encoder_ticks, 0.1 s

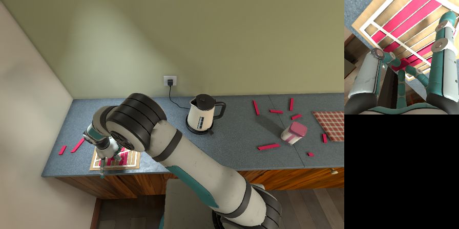R joints -63 53 89 -2 38 149, 329 523 66, 2 -1 -100, 10 -99 1, 17, tips 0 -17 133, 106 -35 135, 10 13 133, -10 13 133, -106 -35 134. Torso joints 868. Base. Camera 14 195 905, 59 3 -81, 6 -100 0
1329,2654,3060,2027,2475,3740,17,0,-17,133,106,-35,135,10,13,133,-10,13,133,-106,-35,134,868,0,0,2048

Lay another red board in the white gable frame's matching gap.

1299,2724,2957,2032,2503,3771,16,0,-16,132,109,-36,131,10,12,133,-10,13,132,-106,-35,134,868,0,0,2048
